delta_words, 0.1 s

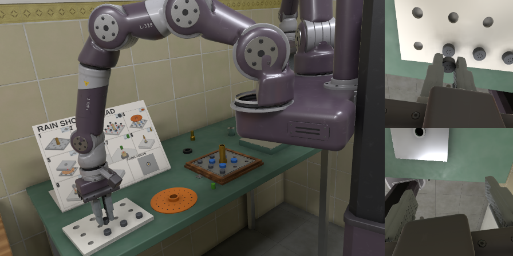R 386 194 1275, 0 100 0, 61 0 79, 94. L -278 445 683, 0 100 0, 79 0 62, 18. Base. Camera 510, -3 31 95, 100 10 0

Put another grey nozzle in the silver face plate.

R right 0 tipaway 0 L right 44 up 5 away 38 tipaway 0 close 18 B500500500
